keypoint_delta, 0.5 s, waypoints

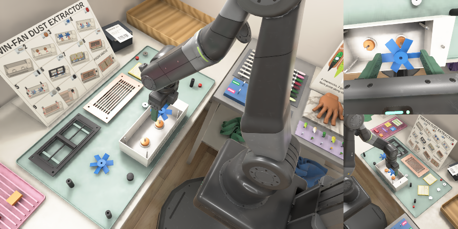R 46 674 489, 0 100 -1, 53 1 85, 76. Base. Camera 790, 10 82 57, 99 -12 0

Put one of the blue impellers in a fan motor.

R500538499508500515492500489 B500499500
